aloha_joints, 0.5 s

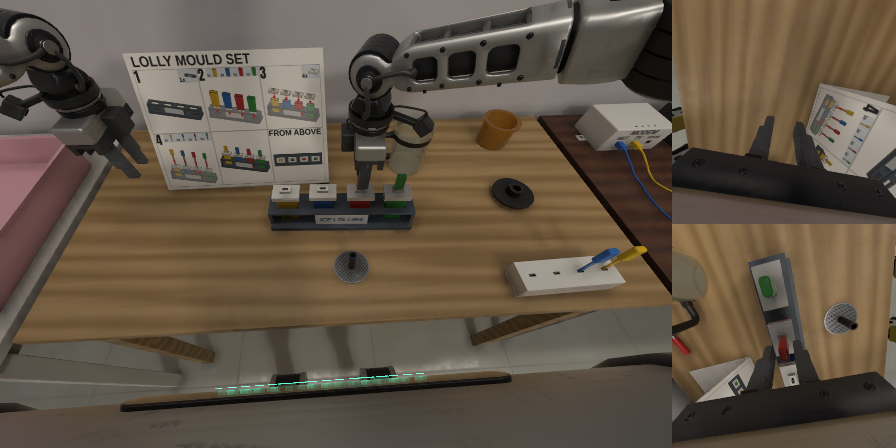R joints 95 23 -110 89 -85 72 -23, 469 -81 142, 0 0 -100, -100 5 0, 26. L joints 90 56 -97 81 -89 82 -68, 501 356 171, 0 0 -100, 100 -5 0, 28. Torso joints 427. Base. Head -4 57. Camera 110 -5 527, 54 -3 -84, -6 -100 0
[1.563, 0.978, -1.698, 1.411, -1.549, 1.436, -1.191, 0.25, 1.656, 0.397, -1.919, 1.548, -1.483, 1.255, -0.398, 0.24, 0.427, 0.000, 0.000, 0.000, -0.064, 0.994]

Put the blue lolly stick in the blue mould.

[1.562, 0.978, -1.698, 1.411, -1.550, 1.434, -1.191, 0.25, 1.771, 0.650, -1.904, 1.788, -1.454, 1.331, -0.434, 0.29, 0.428, 0.000, 0.000, 0.000, -0.064, 0.994]
